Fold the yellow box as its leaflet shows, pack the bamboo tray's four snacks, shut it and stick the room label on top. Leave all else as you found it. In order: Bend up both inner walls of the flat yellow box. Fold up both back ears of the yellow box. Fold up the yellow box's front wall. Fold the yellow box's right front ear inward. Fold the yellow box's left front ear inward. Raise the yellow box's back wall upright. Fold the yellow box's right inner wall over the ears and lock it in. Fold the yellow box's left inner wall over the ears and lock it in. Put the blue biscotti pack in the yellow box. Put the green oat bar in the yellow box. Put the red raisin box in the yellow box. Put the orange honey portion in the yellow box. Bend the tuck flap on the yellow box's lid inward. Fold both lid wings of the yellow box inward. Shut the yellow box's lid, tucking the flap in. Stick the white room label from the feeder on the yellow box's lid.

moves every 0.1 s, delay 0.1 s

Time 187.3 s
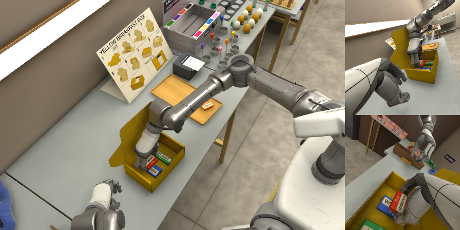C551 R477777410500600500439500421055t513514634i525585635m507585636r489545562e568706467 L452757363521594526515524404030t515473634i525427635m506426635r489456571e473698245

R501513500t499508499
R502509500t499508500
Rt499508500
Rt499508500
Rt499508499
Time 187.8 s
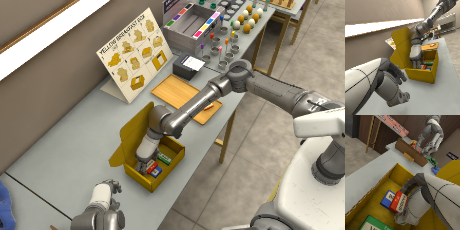C551 R477783410500600500439500421055t513514634i525585635m507585636r489545562e568709466 L452757363521594526515524404030t515473634i525427635m506426635r489456571e473698245

Rt499508499
Rt499506499i500498500m500497499
Rt500502500i500499500m500499500
Rt500499500i500501500m500501500
hold
Rt500499500i500501500m500501500
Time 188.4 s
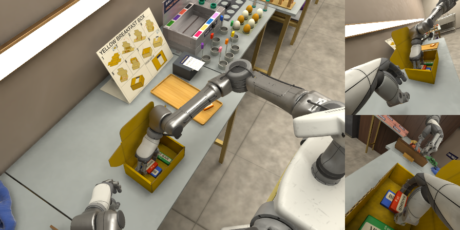C551 R477783410500600500439500421059t512512634i525587636m507587636r489545562e568709466 L452757363521594526515524404030t515473634i525427635m506426635r489456571e473698245

Rt500499500i500501500m500501500
Rt499497500i500503500m500503500
Ri500503500m500503500
Rt500498500i500503500m500504500r500499503
Rt500501500r500499505
Rt500501500r500499506
Rr500499506
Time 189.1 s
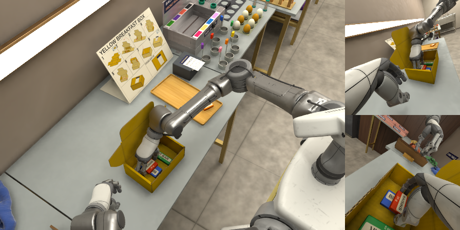C551 R477783410500600500439500421064t512511634i525590636m507591636r489544567e568709466 L452757363521594526515524404030t515473634i525427635m506426635r489456571e473698245

hold
hold
R501497500r500500501
R501492500
R502485500
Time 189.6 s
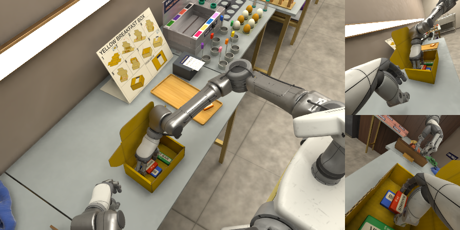C551 R477782410500600500439500421064t512511634i525590636m507591636r489544571e568708466 L452757363521594526515524404030t515473634i525427635m506426635r489456571e473698245

R502475500
R502467500500501500500
R504461497500508500500
R508459496500515500500e507476510
R513464499500518500500
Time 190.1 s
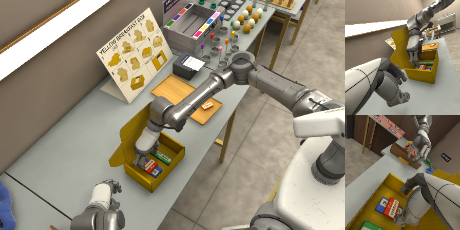C551 R478765409500600500431500428064t512511634i525590636m507591636r489544571e570698470 L452757363521594527515524404030t515473634i525427635m506426635r489456571e473698245

R517471507499519500500
R523483519499519500500
R529492529500519500500
R533498534500519500500
R534499535500519499500
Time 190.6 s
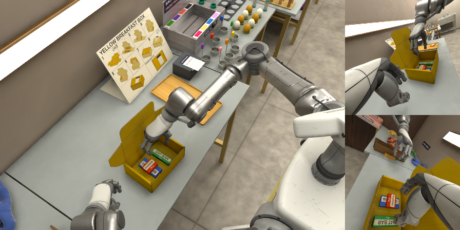C551 R492757422499600500409499459064t512511634i525590636m507591636r489544571e587697480 L452757363521594527515524404030t515473634i525427635m506426635r489456571e473698245

R533499535500519499500
R532499535500519500500
R532500535500519500500
R533500536500519500500e540498508
R533500536500519499500
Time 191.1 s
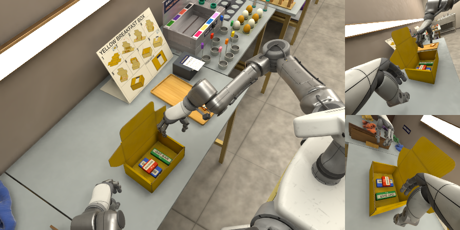C551 R506757438499600500401499489064t512511634i525590636m507591636r489544571e609699486 L452757363521594527515524404030t515473634i525427635m506426635r489456571e473698244

R533499536500519499500
R531500535500518500500
R531501536500519500500
R529502537500519499500
R527504538501519499500
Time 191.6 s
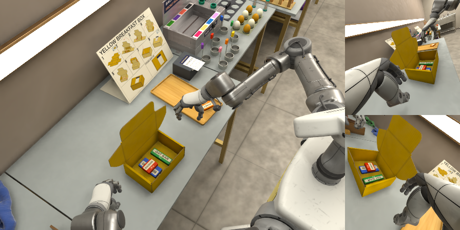C551 R522757457500600499403500523064t512511634i525590636m507591636r489544571e629697487 L452757363521594527515524404030t515473634i525427635m506426635r489456571e473698245

R525506539501519500500
R524507540500519500500e523497497
R523508540500519500500e521494498
R522508541501519500500e517496498
R522510539501519499500
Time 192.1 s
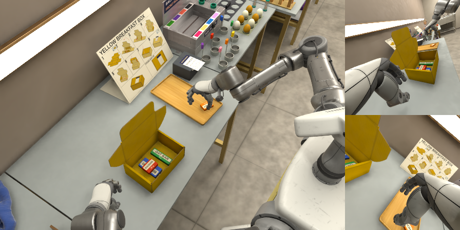C551 R534761478499600500416500554064t512511634i525590636m507591636r489544571e642696486 L452757363521594526515524404030t515473634i525427635m506426635r489456571e473699245

R520510538500518499500
R518514533500518500500
R516518528501519500500
R513524520501520500500
R510527512501518500500
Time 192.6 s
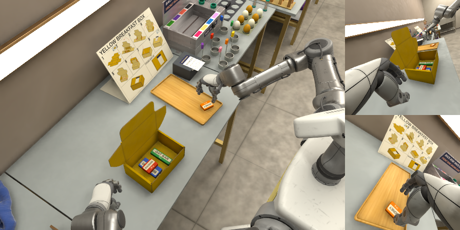C551 R543770495500600500439500579064t512511634i525590636m507591636r489544571e646700484 L452757363521594526515524404030t515473634i525427635m506426635r489456571e473698245

R505518505501512500500
R502507501
hold
hold
hold
hold
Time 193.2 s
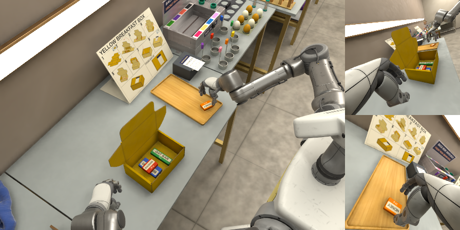C551 R544775496500600501448499585064t512511634i525590636m507591636r489544571e644704484 L452757363521594526515524404030t515473634i525427635m506426635r489456571e473698245

R500499499
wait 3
R500503499t501503500i500497500m500496500
R500506499t501505500i500495500m500495500
R501508500m500495500
R501508500t501504500i500495500m500496500
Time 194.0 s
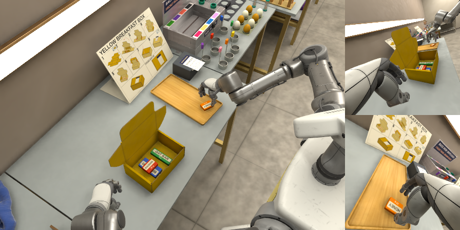C551 R543777496500600500448500585055t513515634i525586636m507587636r489544571e644705484 L452757363521594526515524404030t515473634i525427635m506426635r489456571e473698245

R501507500t500501500i500499500m500498500
R500508500t500506500i500497500m500496499r500500498
R501512500t500502500i500499500m500499500r500500501
R501515499t500503500i500498500m500498500r500500501e495506499
R501514499t500499500i501500500m500501500e496505499
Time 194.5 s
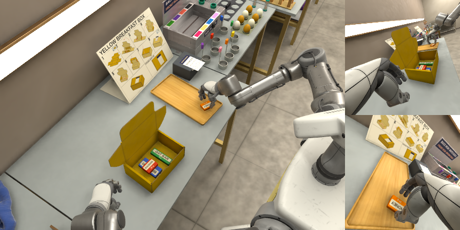C551 R543783496500600500448500585048t513519634i525583636m507583635r489544571e643709483 L452757363521594526515524404030t515473634i525427635m506426635r489456571e473698245

R500510500i500501500e497505499
R501506500i500501500e499506499
hold
hold
hold
Rt500502500i500498500m500498500
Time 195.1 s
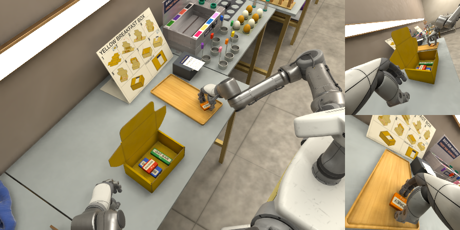C551 R543786496500600500448500585049t513518634i526584636m507584635r489544572e643710483 L452757363521594526515524404030t515473634i525427635m506426635r489456571e473698245

Rt501505500i500494500m500495500
Rt501509500i500491500m500492500
Rt502511500i500489500m500490500
Rt502510500i500494500m500493500
Rt500501500i500498500m500499500
Rt500505499i499497499m500499499r500500498
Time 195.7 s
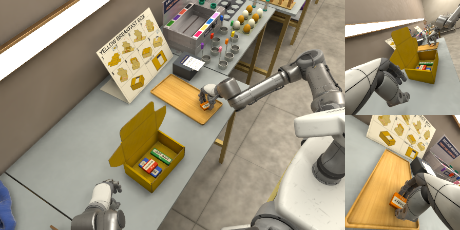C551 R543786496500600500448500585037t514523635i526576636m507576636r489544571e643710483 L452757363521594526515524404030t515473634i525427635m506426635r489456571e473698245

Rt501508498i499496499m499498499r500500497
Rt501511498i499494499m499495499r500500497
Rt501510498r500500497
Rm500495499r500500497
hold
Rt501509499r500500497
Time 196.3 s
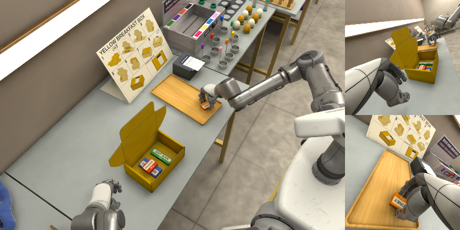C551 R543786496500600501448499585036t514524634i525575636m507575636r489544566e643710483 L452757363521594526515524404030t515473634i525427635m506426635r489456571e473698245

R501499499
R501496499t501509499r500501497
R500491499500498500500
R499481499500492500500
R499471497500485500500t501510498r500501499
R498467494500482500500
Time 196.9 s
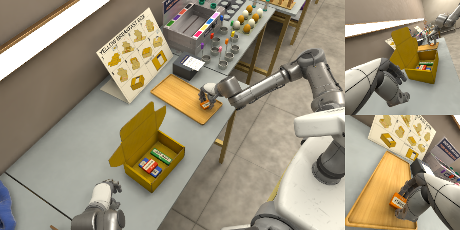C551 R543779496500600500439500579036t514523635i525575636m507575636r489545563e645705484 L452757363521594526515524404030t515473634i525427635m506426635r489456571e473698245

R496468491500481500500
R493473486499481500500
R490478481499481500500
R488482475500481500500t500510498
R486485471500481501500t500510498
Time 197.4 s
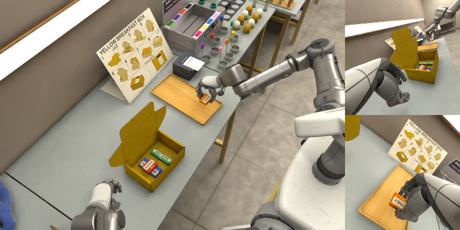C551 R539767489500600500418500557036t514523634i525575636m507575636r489545562e647695485 L452757363521594526515524404030t515473634i525427635m506426635r489456571e473698245

R485487467500481500500t500510499e489493503
R484488466499481500500t500509499e485491504
R483488466499481500500t500510499
R484489466499481500500t500510498
R483487467500481501500t500510498
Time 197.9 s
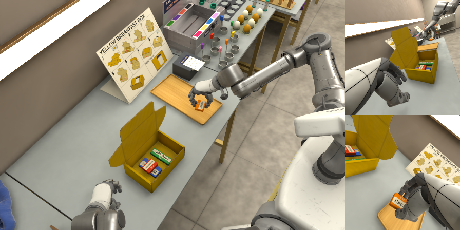C551 R531761472500600500403500526036t514523635i525575636m507575636r489545562e640692486 L452757363521594526515524404030t515473634i525427635m506426635r489456571e473698245

R483490468500481500500t500510498
R481492468500481500500t500510498
R480493469499481500500t500510498
R479495470499481500500t500510498
R479496472500481500500t500509498
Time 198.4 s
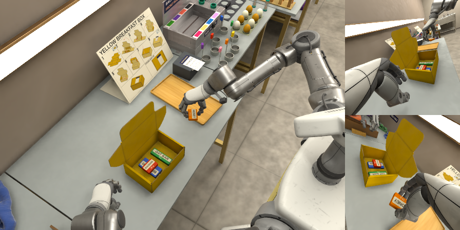C551 R521757456500600500400500492036t514523635i525575636m507575636r489545562e627690488 L452757363521594526515524404030t515473634i525427635m506426635r489456571e473698245

R478498473500481501500t500509498
R478499473500481501500t500510498
R477500473499481500500t500510499e461495497
R477499473500481500500t500510499e462493496
R476499473500481500500t500510499e460493494
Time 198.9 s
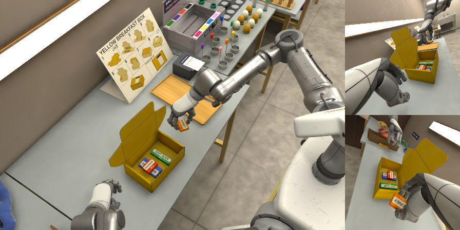C551 R509757442500600500409500458036t514523635i525575636m507575636r489545562e609688487 L452757363521594526515524404030t515473634i525427635m506426635r489456571e473698245

R477500474500482500500t500510498e460496492
R477500474500482500500t500510498
R477500474500482501500t500510498
R478503476500483501500t500509498
R481509481500485500500t500509498
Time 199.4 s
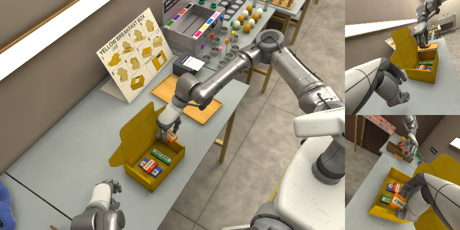C551 R496757428500600500428500431036t514523635i525575636m507575636r489545562e589688481 L452757363521594526515524404030t515473634i525427635m506426635r489456571e473698245

R485520488499489500500t500509498
R489532494499493501500t500510499
R492541500500497501500t500510499e487525491
R495544504t500510499
R498536504t500510498
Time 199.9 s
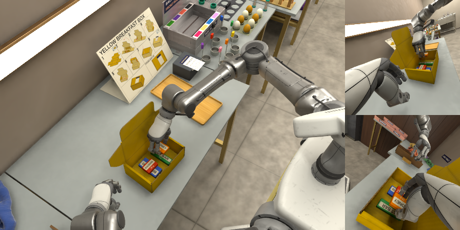C551 R489772424500600500439500421036t514523635i525575636m507575636r489546562e580699476 L452757363521594526515524404030t515473634i525427635m506426635r489456571e473698245

R500524501t500510498
R501513500t500510498
R502508500t499509498
R502504500t499509498
Rt499510498
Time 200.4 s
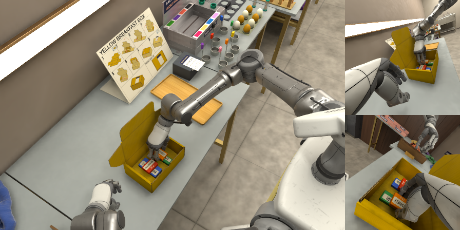C551 R488782424500600500439500421036t514523635i525575636m507575636r489545562e579704475 L452757363521594526515524404030t515473634i525427635m506426635r489456571e473698244

Rt499510498
Rt499510499
Rt499510499
Rt499510499
Rt499510498
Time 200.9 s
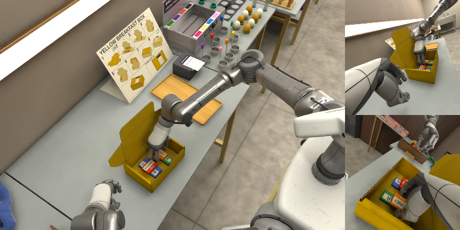C551 R488783424500600500439500421036t514523635i525575636m507575636r489546562e579704475 L452757363521594526515524404030t515473634i525427635m506426635r489456571e473698245

Rt499509498m500497499 Lt500501500i500498500m500498500
Rt500504499i500498499m500498499 L504500505499495497500t499505500i500494500m500495500
Rt500500501i500501500m500501500 L508502511499488493500t499508500i500491500m500491500
Rt500499500 L511502516499484490500t498510500i500489500m500489500
R502499500i500501500m500501500 L513503516499483490500t498510500i500490500m500490500
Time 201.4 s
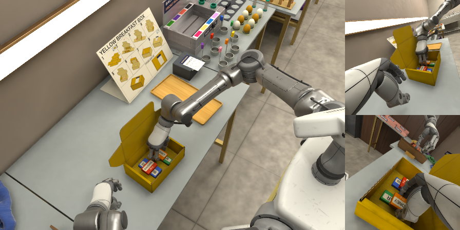C551 R488783424500600500439500421038t514522635i526576636m507576636r489546562e579704475 L454758367525592528530520407046t514480634i525418635m507418635r489456571e472701246

Rt500499500i500501500m500501500 L512503516499483490500
R501498500t500498500i500502500m500502500 L512503516499482489500
R501493500t499496500i500504500m500504500 L512503516500482489500
R501488500t500498500i500505500r500499502 L512503516500483490500
R501478500t500500499i500503500m500502500r500499505 L512503515499483490500
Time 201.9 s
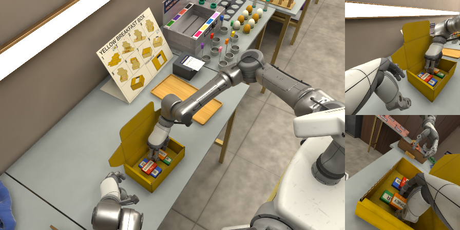C551 R488781424500600500439500421044t513519635i526579636m507579636r489545562e580703475 L460759375532588535557512419059t512487634i525412635m507412635r489456571e474717249

R501469500t500502500i500500499r500499506 L512503516499483489500
R504462498498505501500t500502500r500499506e507478507 L512503516499483489500
R507461497495512502500t500502500r500499504e517478511 L513504516499483490500
R510461495494517504500 L513503516498483490500
R511461494493518504500r500500501 L513503516498483490500
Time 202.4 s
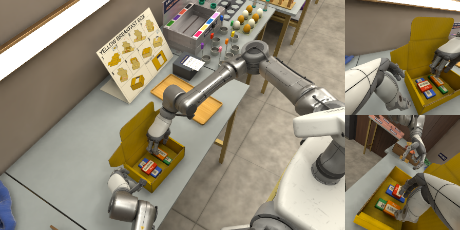C551 R489765423498600496430496428043t514521635i526580635m507580636r489543570e586693480 L465761383537582544580497440059t512487634i525412635m507412635r489456571e478734259

R511461492493518504500r500500501 L509501512499488493500
R510462491493519504500
R510463489493519504500
R510464489493518504500 L501499499500500500500
R507465491493518504500
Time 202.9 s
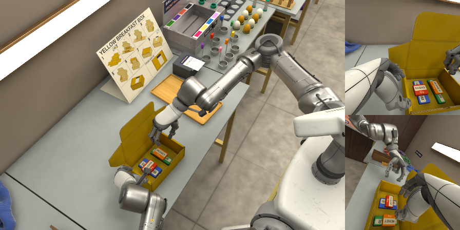C551 R494745419488598487412483456042t514522634i526580635m507580636r489543571e598694484 L468762387537579549587489452059t512487634i525412635m507412635r489456571e479739263

R502465493493519505500
R497468496493519505500
R492471497493518504500
R487472499494518504500
R484473501494518504500
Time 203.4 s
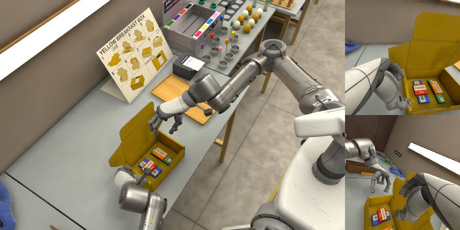C551 R492728416475595481404473490042t514522634i526580635m507580636r489543571e597700483 L468762387537579549587489452059t512487634i525412635m507412635r489456571e478739263

R481474502494518504500
R480474503494518504500
R480475503494518504500
R480477504494519505500e476502490
R480484505494519505500
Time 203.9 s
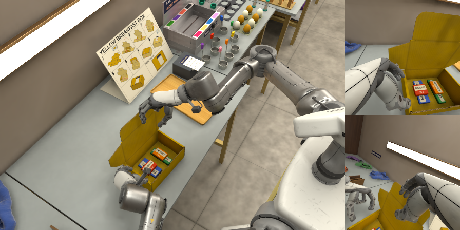C551 R481715418463591481409468524042t514522634i526580635m507580636r489543571e586702478 L468762387537579548587489452059t512487634i525412635m507412635r489456571e479739263

R481491507494518504500
R483500509494518504500
R484505511494518504500
R489505508496513503500
R496502504498506502500
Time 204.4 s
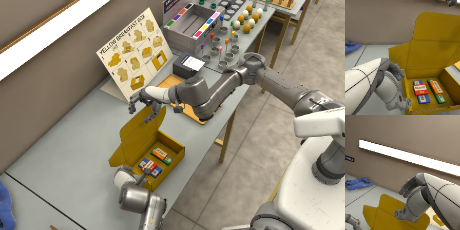C551 R471713422451586485424466556042t514522634i526580635m507580636r489543571e577708472 L468762387537579548587489452059t512487634i525412635m507412635r489456571e479739263

R501500501500502501500
L502499500
hold
hold
hold
hold
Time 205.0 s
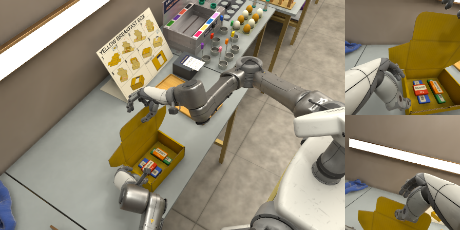C551 R470713423450585486426466558042t514522634i526580635m507580636r489543571e577709472 L468762387537579549587489452059t512487634i525412635m507412635r489456571e479739263

R503499501 L502498501
hold
hold
hold
R497508499t501503500i500499501m500497500 L500505506
R492516499t501506500i500495501m500494500 L500510512
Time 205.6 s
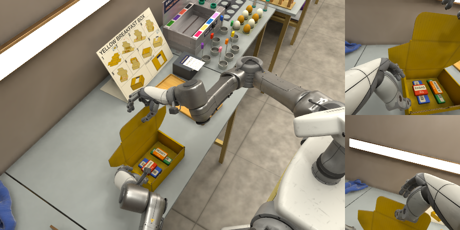C551 R470713423449585486426466558042t514522634i526580635m507580636r489543571e577710472 L468762388537579549587489452059t512487634i525412635m507412635r489456571e479739264

R490519499t502510500i500492500m500490500 L501511511
R492516498t501505500i500492500m500494500e497509495 L502508506
R497510498t501505500i500493500m500494500e498505497 L503506502
Rt501504500i500495500m500496500e499502499 L502506500
Rt500504499i500498499m500497499r500500499 L502509500
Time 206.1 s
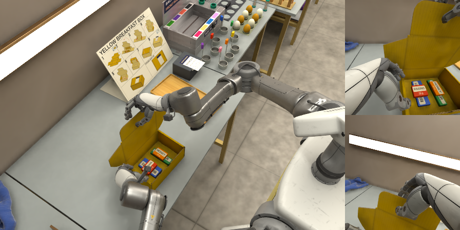C551 R466721422450585486426466558022t515531634i526569636m507569636r489543571e576714470 L468767392537579549587489452059t512487634i526412635m507412635r489456571e480743267

Rt500501500i500498500m500498500r500500501 L502511500
Rt500501500i500499500m500499500r500500501 L502512500
Rt500504499i500497499m500497499r500500499
Rt500501500i500499500m500500499r500500499 Li500499501
Rm500501500
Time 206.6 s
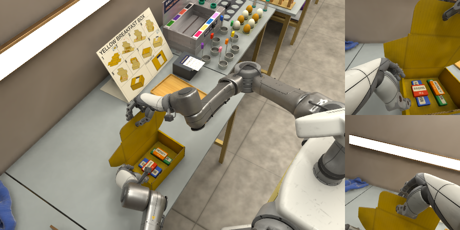C551 R466721422449585486426466558015t516535634i526566635m507566635r489543571e576714470 L468767392537579549587489452059t512487634i526412635m507412635r489456571e480744267

Ri500501501r500500501 Lt500500501
Rt500499500 Li499498501
R499499500 L502511500
L502511500499501501500i498498500
Lt500499500
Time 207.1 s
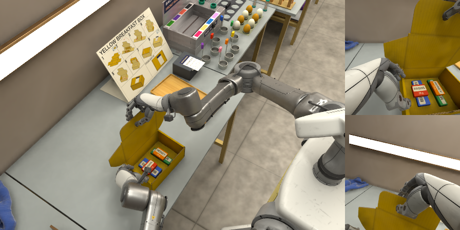C551 R466721422449585486426466558018t516534634i526567636m507568635r489543572e575714470 L468767392537579549587489452059t512487634i526413636m507412635r489456571e480744267

Li498497500
hold
Li498497500
Rt500503500i500495499m500497500 Lm501499501
Rt501504500i500494499m500495500
Ri500494500 Li498497500
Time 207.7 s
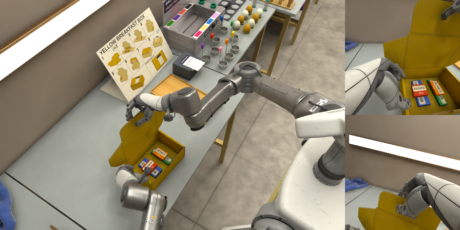C551 R466721422449585486426466558013t516536634i526564635m507566635r489543572e575714470 L468767392537579549587489451059t512487634i526412635m506412635r489456571e480743267

Rt501504500i500496500m500495500
Ri500496500m500495500 Li498496500
Rt500503500i500495500m500495500
Rt501503500i500495500m500495500 Li497496500
Rt500499500i500499500m500499500
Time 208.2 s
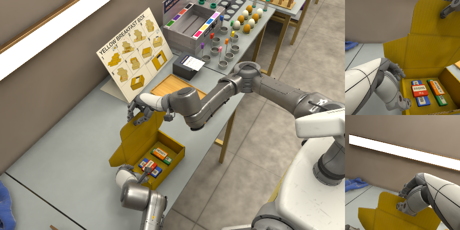C551 R466721422449585486426466558002t517539634i526558636m507558635r489543572e575714470 L468767392537579549587489451059t512487634i526412635m506411635r489456571e480743267

Rt501510497i498495498m500496498r500500498 Lt500498501
Rt502521492i497491495m499492495r500500497
Rt503527488i497487494m499489493r500500497
Rt503525489i497487494r500500497
Rt502525489i497486494m499490494r500500497 Lt500499500
Rt502524490r500500497 Li497496500m502499501
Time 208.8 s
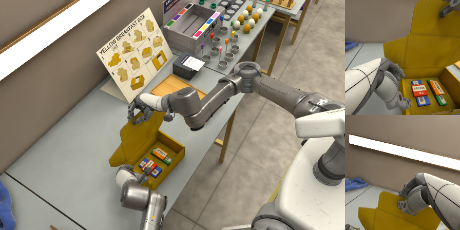C551 R466721422450585486426466558000t517543633i526558635m507556634r489543567e575714470 L468767392537579549587489451059t512487635i526412635m506411635r489456571e480743267

Rt502524489r500500497
Rt502524489m499490495r500501497
Rt502524489r500501497 Lt500499500
R502499499503500504500t502524489r500501497
R505500497507500509500t502524490i496485494
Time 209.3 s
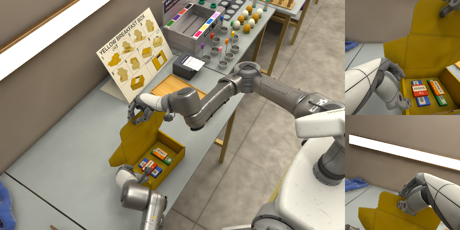C551 R466721422448584487427464557000t517543633i526558635m505555634r489545562e576714470 L468767392537579549587489452059t512487634i526412635m507412635r489456571e480743267

R509501494511500513500t502524490r500501498
R511502492512500515500t502524489e510521497
R512504491512500516500t501525489r500502499e512523496
R514506490512500516500t501525489e513524495 Li497496500
R515509489512500515500t501524490i496484493e513525494 Lt500498499
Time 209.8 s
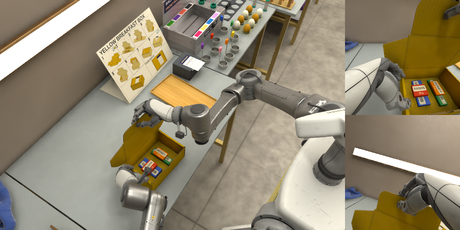C551 R471722418428569503440436547000t517543633i526559636m505555634r489547560e581725468 L468767392537579549587489452059t512487634i526411635m507411636r489456571e480743267

R515512489512500515500t501524489e514526493 Lm502498500
R514515490512500515500t501524489e515526493
R513518491512500515500t501523489i495483492e515524493 Lt500499500
R511521492512500515500t500522490i495482492e514522493
R508523494512500514500t500521491m501488494e513519493 Lm502500500
